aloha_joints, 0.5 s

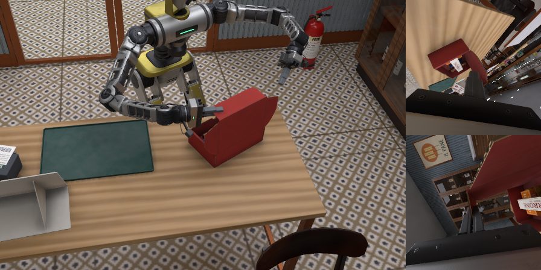R joints 53 49 -40 84 -44 49 27, 571 -162 251, 39 92 -3, -6 0 -100, 2. L joints 80 61 -69 94 117 -55 -90, 542 190 220, 39 -73 -55, 74 -11 67, 0. Torso joints 319. Base. Camera 1503 -979 1377, -55 44 -71, 58 81 5
[1.399, 1.061, -1.199, 1.636, 2.039, -0.955, -1.577, 0.00, 0.931, 0.849, -0.692, 1.473, -0.767, 0.853, 0.474, 0.02, 0.319, 0.000, 0.000, 0.000]

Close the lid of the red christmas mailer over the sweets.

[1.399, 1.061, -1.199, 1.636, 2.038, -0.954, -1.576, 0.00, 0.798, 0.594, -0.458, 1.219, -0.708, 1.030, -0.316, 0.00, 0.319, 0.000, 0.000, 0.000]
